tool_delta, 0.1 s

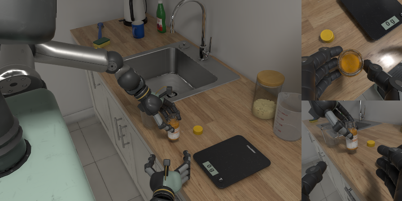R 11 698 635, 14 15 98, 99 0 -14, 87, tips 0 -54 145, 23 51 147, 0 51 147, -23 51 147. L 30 693 802, 60 79 -13, -22 0 -98, 38, tips 0 26 145, 23 -24 146, 0 -29 147, -23 -24 146. Camera 790, -4 59 81, 100 7 0

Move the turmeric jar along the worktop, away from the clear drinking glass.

R500500500500500500501t500500500i500500500m500500500r500500500 L487520511499500501485t500497499i500501500m500507498r500500500
